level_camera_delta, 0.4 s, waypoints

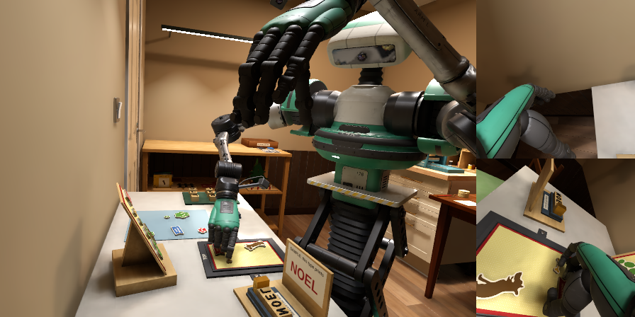R 4 370 690, 0 100 0, 3 0 -100, 26, tips 16 19 107, 16 76 108, 6 43 74, -10 40 66, -21 39 60. L 46 3 333, 0 100 1, 72 0 70, 96, tips 15 12 123, 21 -106 124, 4 -106 125, -13 -107 122, -28 -104 102. Base. Camera 382, 1 17 99, 100 -8 0

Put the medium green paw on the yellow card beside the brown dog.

R500496500500500500499t499500500i500499500m500500500r500500500l500501500 L500500500 B500500500
